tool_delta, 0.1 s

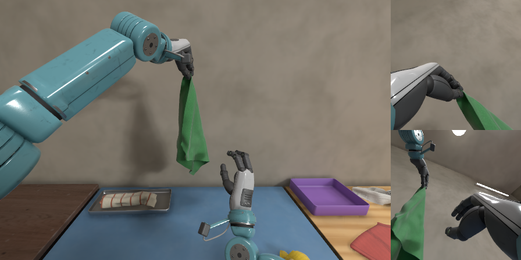R 94 242 477, -23 -20 95, 45 -89 -8, 30, tips 15 24 124, 21 69 125, 4 70 125. L -21 0 564, 24 70 67, -24 71 -66, 0, tips 15 -42 125, 21 -52 126, 5 -48 126. Base. Head 0 17. Camera 1319, 0 29 96, 100 0 0

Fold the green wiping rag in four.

R515494497503498517501t500500500i500500500m500499500 L500500500t502482492i498512495m500506497 B500500500
